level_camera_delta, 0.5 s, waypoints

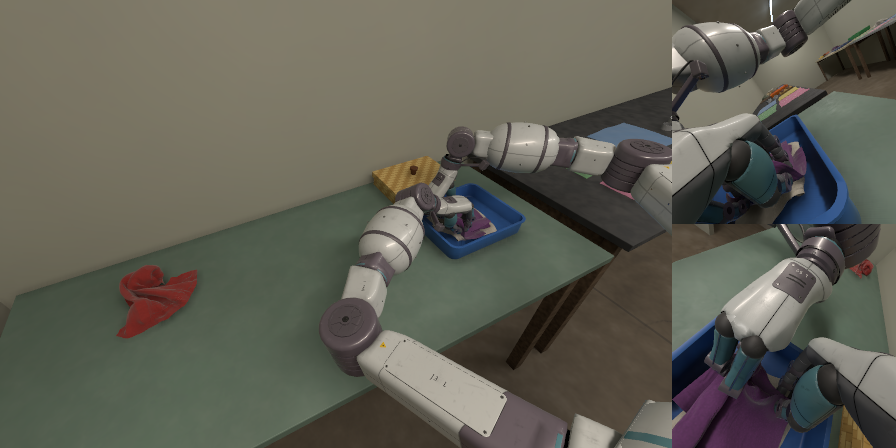R 338 718 884, 31 94 15, -85 34 -39, 2, tips 23 48 152, 31 69 154, 6 71 153. L 369 717 792, 31 94 14, -85 34 -40, 0, tips 24 -52 150, 31 -71 154, 6 -71 153. Base. Camera 773, -4 65 76, 100 5 0

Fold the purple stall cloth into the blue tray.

R499473500497500509498t501518493i499485494m500495498 L499474501497500509500t501487495i499513495m500504498 B500500500
